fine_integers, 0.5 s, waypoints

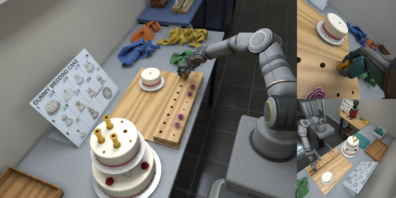R 507 -374 73, 1 0 -100, 89 -45 1, 22, tips 13 24 104, 20 58 105, 5 58 105. Base. Camera 183 552 902, 37 -60 -71, -90 -42 -11
50743,-37417,7314,26685,16438,84,2160,1288,2376,10389,1999,5762,10511,536,5829,10488,0,0,0

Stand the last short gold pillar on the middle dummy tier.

50771,-37311,7284,26653,16456,97,2621,1288,1965,10411,1995,5846,10509,538,5891,10484,-9,-11,-1
